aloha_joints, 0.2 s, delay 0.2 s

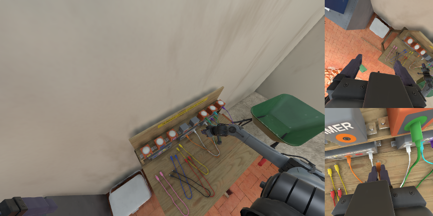R joints -31 49 14 88 -37 -20 54, 346 -567 107, 46 -2 -89, -4 -100 1, 13. L joints 162 43 -120 129 -77 53 -169, 321 210 653, 0 0 -100, 38 -92 1, 94. Torso joints 629. Base. Camera 221 -44 956, 50 -36 -79, -58 -81 0
[2.830, 0.745, -2.100, 2.260, -1.340, 0.916, -2.943, 1.00, -0.541, 0.856, 0.240, 1.541, -0.654, -0.346, 0.945, 0.13, 0.629, 0.000, 0.000, 0.000]

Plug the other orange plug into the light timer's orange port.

[2.830, 0.744, -2.100, 2.259, -1.341, 0.917, -2.944, 1.00, -0.614, 0.900, 0.361, 1.777, -0.810, -0.464, 1.151, 0.00, 0.629, 0.000, 0.000, 0.000]
